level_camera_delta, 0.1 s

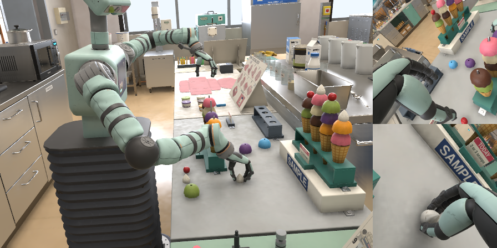R 155 583 975, 0 100 0, 100 0 3, 21, tips 13 21 104, 18 54 105, 3 55 105. L 68 303 1436, -8 98 -19, -92 0 40, 59, tips 13 -4 105, 18 -74 105, 4 -75 106. Base. Camera 1398, -2 35 94, 100 6 0

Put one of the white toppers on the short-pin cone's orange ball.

R500474501500500500485t501513497i499491498m500495499 L500500500500500500499t500500500i500500500m500500500 B500500500
